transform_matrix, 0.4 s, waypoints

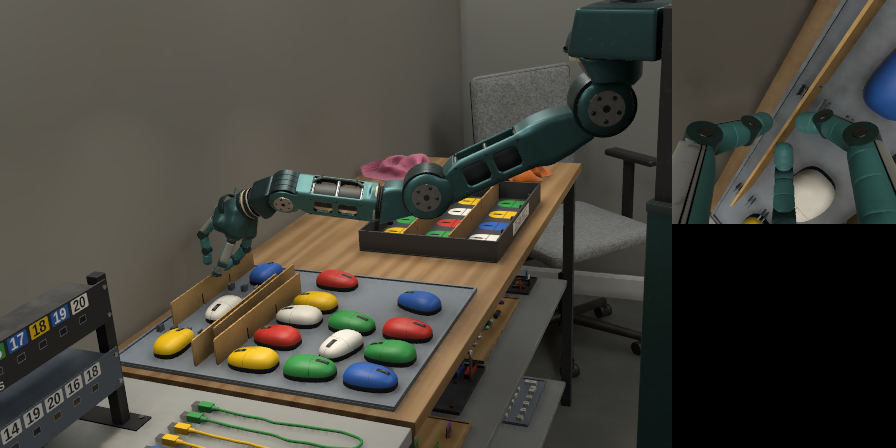R 693 419 74, 46 18 -87, -81 -31 -50, 26, tips 0 -21 153, 18 11 152, -18 11 152. Base. Camera -669 1366 701, 69 -65 -32, -70 -71 -7
matrix: 0.357 -0.811 0.464 0.693 -0.934 -0.309 0.179 0.419 -0.002 -0.497 -0.868 0.074; gripper: 0.026; thumb: 0.000 -0.021 0.153; index: 0.018 0.011 0.152; middle: -0.018 0.011 0.152
base: 0.000 0.000 0.000

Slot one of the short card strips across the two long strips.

matrix: 0.357 -0.810 0.464 0.692 -0.934 -0.309 0.180 0.419 -0.002 -0.498 -0.867 0.046; gripper: 0.025; index: 0.018 0.010 0.152; middle: -0.019 0.011 0.153
